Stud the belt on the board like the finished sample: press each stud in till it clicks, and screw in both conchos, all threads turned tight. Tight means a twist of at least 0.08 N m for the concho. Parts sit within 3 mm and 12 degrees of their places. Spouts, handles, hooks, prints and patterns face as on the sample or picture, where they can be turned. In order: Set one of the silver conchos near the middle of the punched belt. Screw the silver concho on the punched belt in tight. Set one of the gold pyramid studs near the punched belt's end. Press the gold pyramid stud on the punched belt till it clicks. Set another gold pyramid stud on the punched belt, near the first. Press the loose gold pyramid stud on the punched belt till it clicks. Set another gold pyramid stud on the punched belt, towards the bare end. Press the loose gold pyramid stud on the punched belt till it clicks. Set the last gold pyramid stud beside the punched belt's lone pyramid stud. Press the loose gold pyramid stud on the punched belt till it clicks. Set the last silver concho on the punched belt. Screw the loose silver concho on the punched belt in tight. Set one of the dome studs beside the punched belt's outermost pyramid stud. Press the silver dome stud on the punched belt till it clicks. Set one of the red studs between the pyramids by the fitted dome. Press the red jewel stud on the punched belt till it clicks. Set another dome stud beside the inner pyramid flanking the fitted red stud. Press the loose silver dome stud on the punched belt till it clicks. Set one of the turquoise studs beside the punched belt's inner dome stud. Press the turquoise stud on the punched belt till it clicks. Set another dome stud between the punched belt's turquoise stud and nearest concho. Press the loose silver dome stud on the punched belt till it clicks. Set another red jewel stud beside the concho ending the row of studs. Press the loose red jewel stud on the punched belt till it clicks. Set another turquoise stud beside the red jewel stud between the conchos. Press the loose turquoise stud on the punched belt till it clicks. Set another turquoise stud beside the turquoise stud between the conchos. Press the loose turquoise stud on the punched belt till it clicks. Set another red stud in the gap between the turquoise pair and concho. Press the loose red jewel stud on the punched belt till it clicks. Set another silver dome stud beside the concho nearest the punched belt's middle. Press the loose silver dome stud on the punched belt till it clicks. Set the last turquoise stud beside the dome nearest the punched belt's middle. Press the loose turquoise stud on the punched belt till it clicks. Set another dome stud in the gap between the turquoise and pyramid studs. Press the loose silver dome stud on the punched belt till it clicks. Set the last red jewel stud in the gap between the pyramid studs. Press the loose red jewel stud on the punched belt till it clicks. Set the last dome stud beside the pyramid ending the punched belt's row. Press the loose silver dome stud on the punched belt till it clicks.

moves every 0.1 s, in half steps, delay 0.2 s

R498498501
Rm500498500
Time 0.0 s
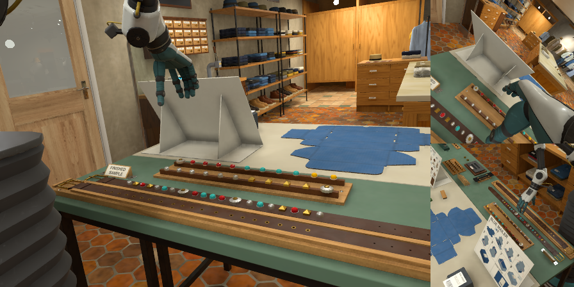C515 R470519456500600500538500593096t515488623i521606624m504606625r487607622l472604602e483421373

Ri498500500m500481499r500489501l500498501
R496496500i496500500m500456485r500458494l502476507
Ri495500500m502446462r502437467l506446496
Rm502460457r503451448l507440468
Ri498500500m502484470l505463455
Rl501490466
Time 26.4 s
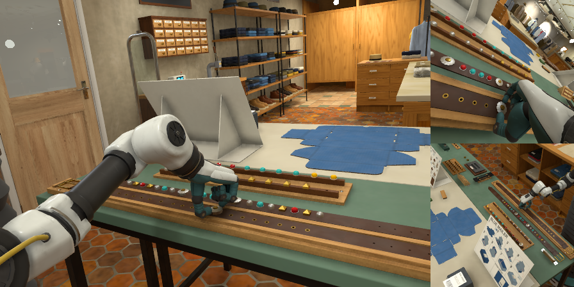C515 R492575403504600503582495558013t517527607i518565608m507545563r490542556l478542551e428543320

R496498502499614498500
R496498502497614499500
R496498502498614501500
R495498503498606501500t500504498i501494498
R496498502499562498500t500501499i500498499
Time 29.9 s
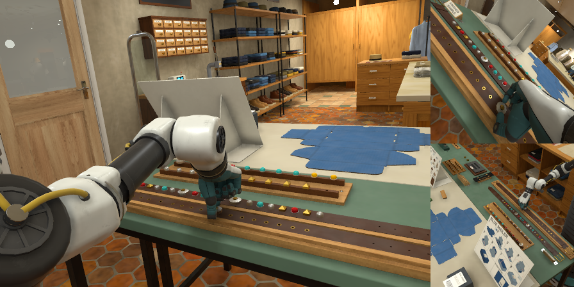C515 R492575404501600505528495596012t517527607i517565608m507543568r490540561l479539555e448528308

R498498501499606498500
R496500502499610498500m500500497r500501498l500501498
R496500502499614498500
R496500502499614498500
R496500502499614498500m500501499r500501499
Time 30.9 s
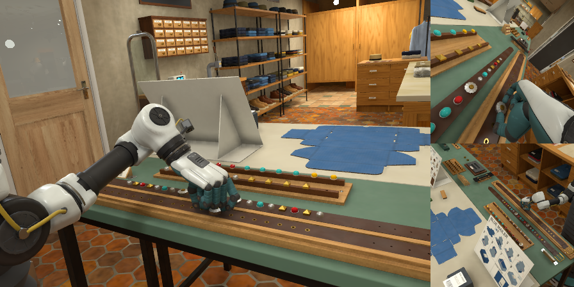C515 R491575403504600498586495449012t517527607i517565608m507544563r490542556l478541551e415548356

R498498501500448500500t500496500i499503500
R499498498500406500500t500495500i499504500
R499498498500382500500t500497500i499504500m500499503r500499502l500499501
R499496498500376500500m500500506r500497503l500499504
R500494500500376500500i500501500m500500506r500499506l500499503
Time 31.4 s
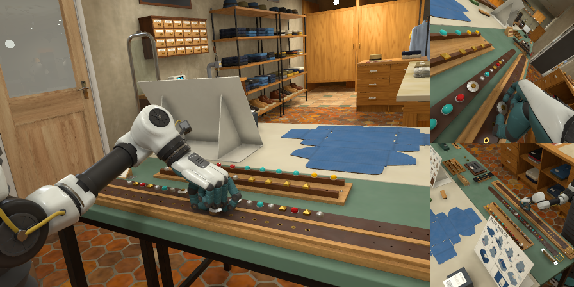C515 R492575403505600498596495471018t517523606i517569608m507544563r490542556l478541551e415548355

R501494502502378499500m500500506r500499504l501499505
R500496504502382499500m500499505l501499504
R498496505502390499500m500500504r500500502l501499504
R497496504500398500500r500500502l500500502
R497496504501402502500r500500502
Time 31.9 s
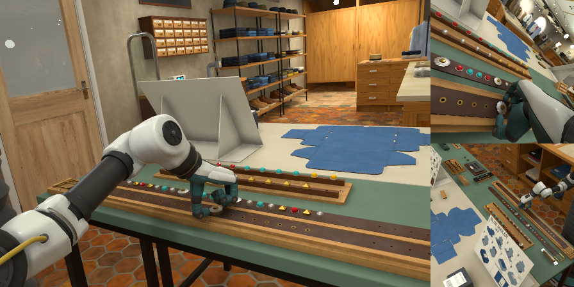C515 R492575403505600503575495566019t517523606i517570608m507543572r490540562l479539558e426545323

R499496503501404502500r500500502
R502496504501406502500r500500502
R502496504501406502500
R500496504499406503500
R500496504501402502500
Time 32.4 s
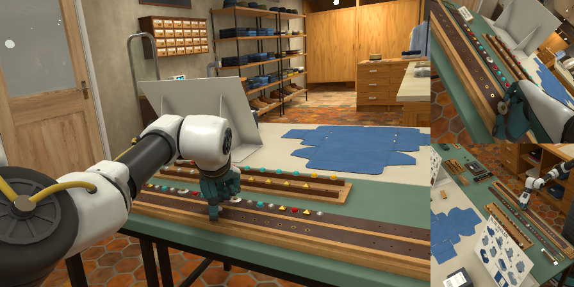C515 R492575404501600504502496600019t517523606i517570608m507544574r490540566l478539559e450527309

R498494505501404502500t500505500i500494500
R495494504501428502500
R495494503501458502500i501494500
R496496500500482500500t500498500i501494500
Rt500499499i501498498
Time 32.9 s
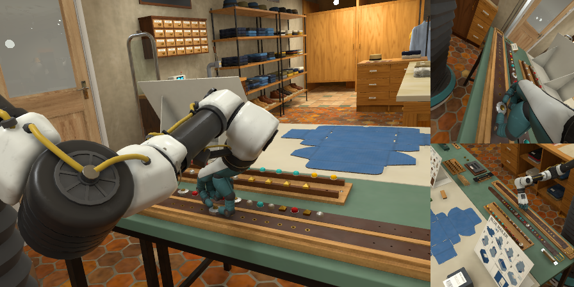C515 R492575405497600504436495577013t517526607i517565608m507544574r490540566l478539559e459527325

Rt500502498i501497497m500500499r500500498l500500499
Rt500504498i500498498m500500497r500500497l501500497
Rt500505499i500496499r500500497
R498498501500526500500t500505499i500494499m500500497r500500497l501501497
R500498500498568501500t500505498i501493497m500500497r500500497
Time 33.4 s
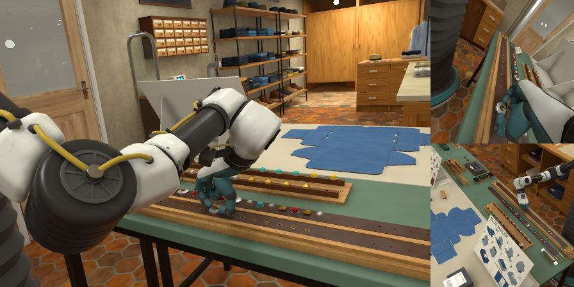C515 R492575404497600504432495574013t517526606i518565608m507544572r490540564l479539557e459527328

R501500497498598501500m500500497r500500497l500500498
R498500496500602500500m500500497r500500497l500500498
R496498497502596499500
R496498500502594499500m500500497r500501498l500501498
R496498502501596497500
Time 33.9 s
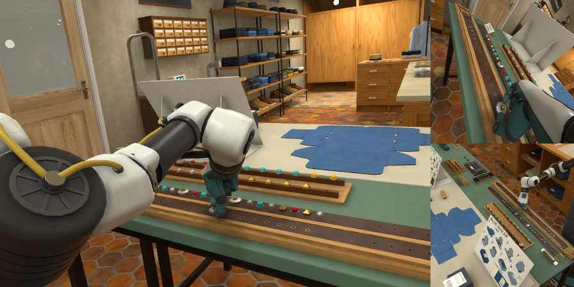C515 R492575404499600504487496599012t517527607i517565608m507544567r490540559l479540554e456524313

R496498502501598497500m500500497r499501498l500501498
R498498501501598497500
R498498501500602500500
R498498501500608500500m500501499r500502499
R496498502499614498500
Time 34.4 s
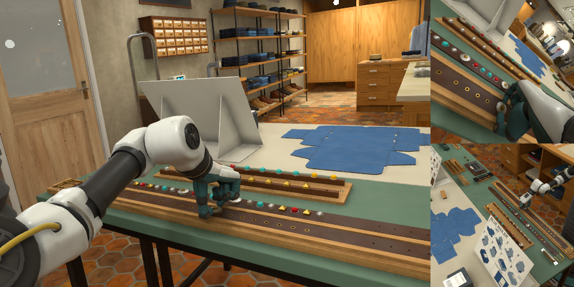C515 R492575403503600504563495578012t517527607i517565608m507544563r490541557l478541551e437537313

R496498502499616498500
R496498502499616498500
R496498502497614499500
R496498502497614499500
R496498502499616498500
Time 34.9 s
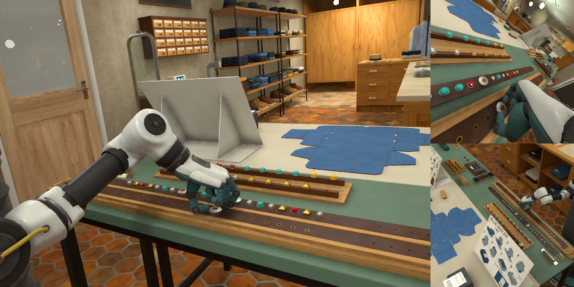C515 R492575403505600500600495495013t517527607i517565608m507545563r490543556l478541551e415549342

R496498502499586498500t501502499i501496499
R496498502497536499500t501500500i500499500
R498498501498476501500t500498500i500502500
R500498500500424500500t499495500i499505500
R501498497500390500500t499496500
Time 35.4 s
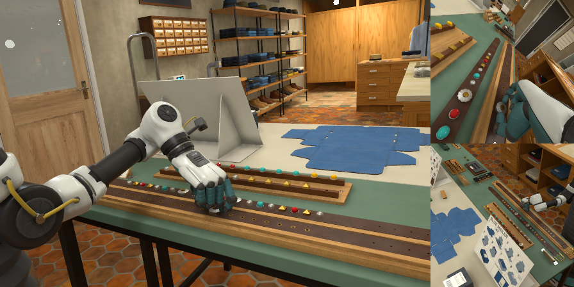C515 R491575403504600496577494436013t517527607i517565608m507545563r490543556l478541551e418546363

R499496498500380500500m500499503r500499502l500499501
R499496498500378500500i500501499m500499507r500497503l501497503
R500496500502376499500m500498507r500498506l500498505
R501496502502378499500m500500506r500499504
R499496503500386500500t501501500m500500504r500500503l501499503
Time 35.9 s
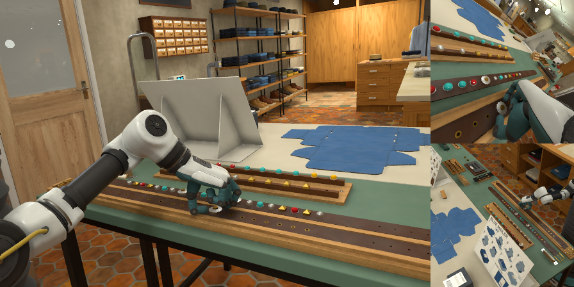C515 R492575403505600500597495522019t516523607i517570608m507544568r490540559l479539553e416549341

R499496503500394500500r500500502l501500502
R498496505501400502500m500500502r500500502l501501503
R498496505501402502500r500500502l500500501
R500496504501406502500r500500502l500500501
R501496502501406502500r500500502l500500501
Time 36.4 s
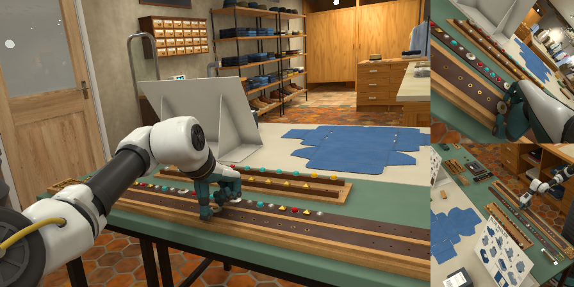C515 R492575404503600504541496591018t517524607i517570608m507543573r490540564l479539558e439536312

R501496502501406502500
R500496504501402502500t499499500
R498496505501400502500t500501500i500499500m500500501
R496494506501416502500t500505500i500495500
R497494504501442502500i501495500
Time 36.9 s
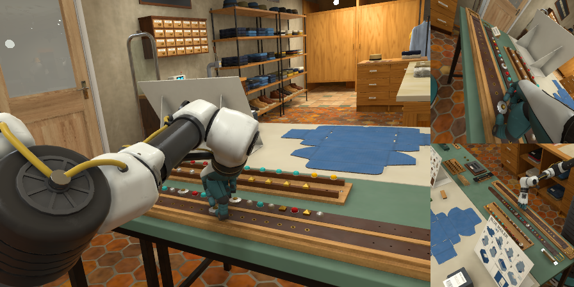C515 R492575404499600504463496593018t517524606i517570608m507543574r490540566l479539559e456525314

Ri500495500
R497496499498498501500t500498500i501495500
R497496499498532501500i500498500
R499498498500570500500t500501499m500500499
R500498496499594498500t500504498i501497498m500500497r500501498l500500498
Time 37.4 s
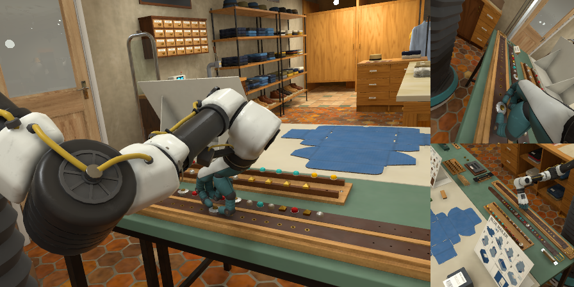C515 R492575405497600504436495577013t517526607i518564608m507543574r490540566l479539559e459527327

R498498496499598498500t500505498i501496498r500500497l501500497
R496498497502594499500t500502499i500496498m500500497r500500497
R496498500502594499500t500502499i500495498m500500497r500500497l501501497
R496498502502594499500m500500497r500500497
R496498502502596499500t500503498i501494497m500500497r500500497l500500498
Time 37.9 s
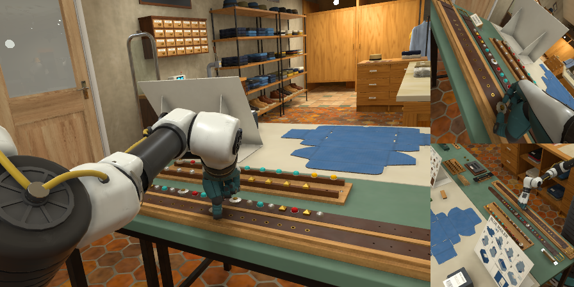C515 R492575404500600504505496600012t517527606i517565608m507544571r490540563l479539557e453525310

R498498501502600499500t501506498i502492497m500500497r500500497l500500498
R498498501499604498500
R496498502499608498500t501505498m500500497r500501498l500501498
R496498502499610498500
R496498502499612498500
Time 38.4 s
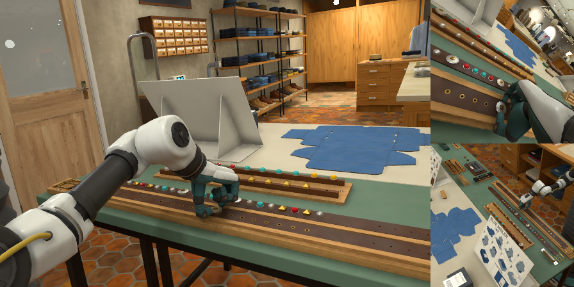C515 R492575403504600503577495563012t517527607i518565608m507544566r490540559l479540553e431542318

R496498502499614498500m500501498r499501498l500501499
R496498502500614500500
R497498504500612500500
R497498504498614501500r500502499
R497498504497586499500t500503499i500496498r500501500
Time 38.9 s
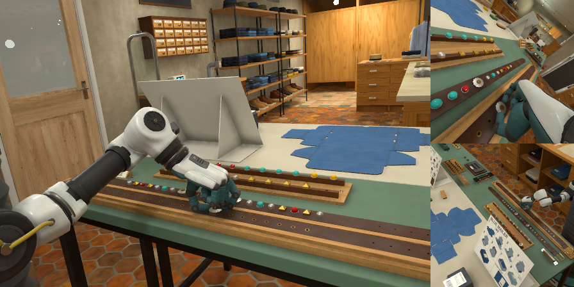C515 R491575403505600499597495475012t517527607i518565608m507545563r490542556l478541551e414549348

R497498504497536499500t501500500i500500501r500499500
R498498501500476500500t500498500i500502500
R500498500500422500500t500495500i500504500
R501498497500392500500t500496500i500504500
R499496498499380498500i500504500m500499503r500499502l500499501
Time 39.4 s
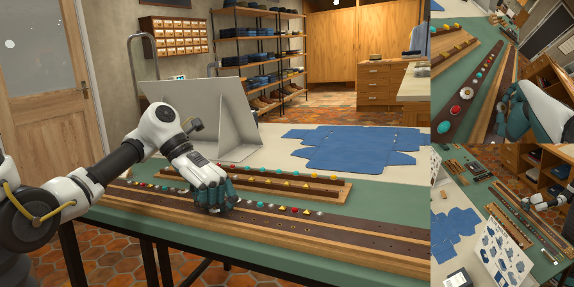C515 R491575403504600497584495446014t517526607i518566609m507545563r490541556l478541551e417547361

R500494500500378500500i499502499m500499506r500499504l501497503
R501496502500376500500m500500506r500499507l501498505
R501496502502380499500m500500506l500499503
R499496503502388499500m500500505r500500504l500500502
R497496504501392502500r500500502l500500502
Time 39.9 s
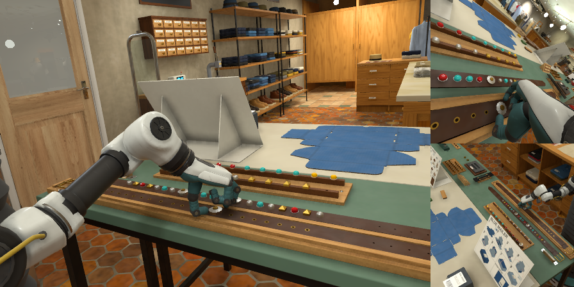C515 R492575403505600501590495542019t517523607i517571608m507544569r490540562l479539555e419548333

R497496504501400502500r500500502
R499496503501404502500m500500501l501500502
R500496504501406502500l501500502
R502496504501406502500
R502496504501404502500
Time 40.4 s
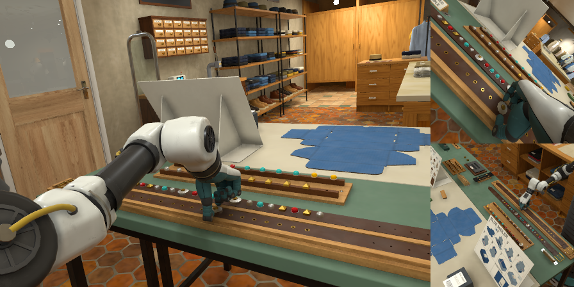C515 R492575404502600504526496596019t517523607i517571608m507544573r490540565l479539558e444532310

R502496504501404502500
R500496504501400502500t500501500i500499500r500500501
R495494504501416502500t500505500i500495500
R495494504501442502500
R496496502498472501500i500495500
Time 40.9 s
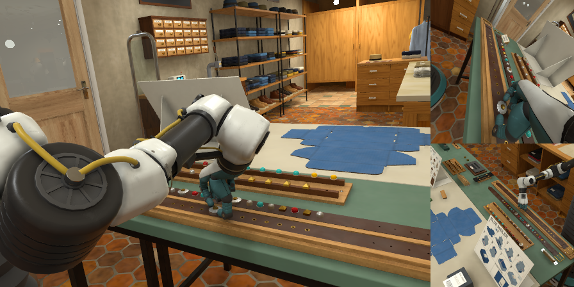C515 R492575404498600504447495585018t517524607i517570608m507544574r490540566l479539559e458525319

R497496499t500498500i501495500
R497496499500498500500i501495500
Rt499500499i500499499
Rt500503498i500498498m500500499r500501498l500500499
Rt500506498i500496497m500500497r500500497l500500497
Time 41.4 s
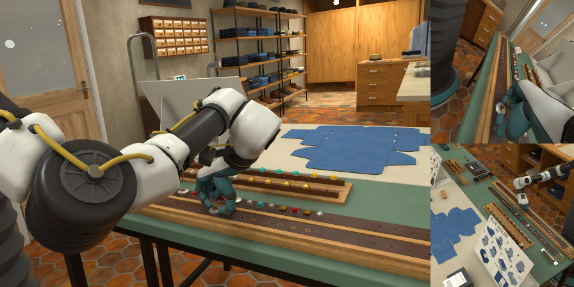C515 R492575405497600504432495574013t517525607i518563608m507544574r490540566l479539559e459527328

Ri501495497r500500497l501500497
R498496501500514500500t501507497i502492496m500500497r500500497
R498496501500538500500t500504498i501493497m500500497r500500497l501501497
R497498499500556500500t500501499i501495498m500500497r500500497
R497498499500562500500t500502499m500500497r500500497l500500498
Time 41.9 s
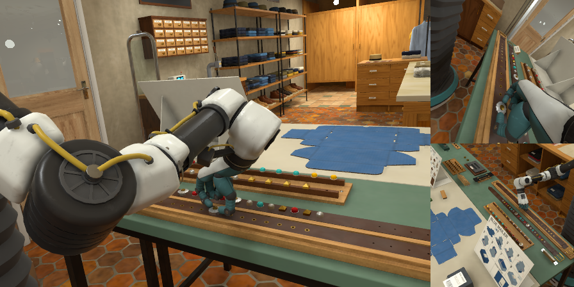C515 R492575405497600504437495577012t518527607i518565608m507544570r490540562l479539556e459527327

R497498499500562500500i501494497m500500497r500500497l500500498
R497498499500562500500t500504498i501493497m500500497
R497498499500562500500m500500497r500501498l500501498
R497498499502564499500t500506497i501491496m500501498
R497498499501564497500m500501498l500501499
